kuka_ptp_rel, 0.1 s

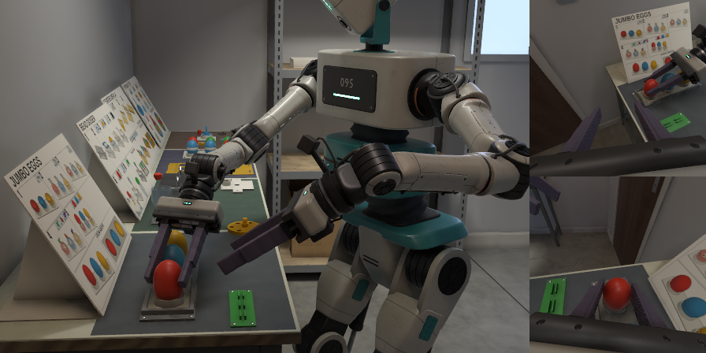R joints 59 -9 -56 48 -141 42 3, 682 166 861, 57 54 -62, 69 -73 0, 56. L joints 54 60 -43 72 -73 57 -48, 648 368 967, 61 -55 -58, -67 -75 0, 72. Torso joints 341. Base. Camera 1081 1181 1325, -50 -83 -24, -86 51 1

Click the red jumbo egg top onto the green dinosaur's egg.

R: PTP_REL {A1 0.14, A2 0.16, A3 0.05, A4 0.51, A5 -0.05, A6 0.45, A7 0.24}
R: GRIP(50.1)
L: PTP_REL {A1 -0.03, A2 0.04, A3 0.00, A4 0.06, A5 0.01, A6 -0.03, A7 0.02}
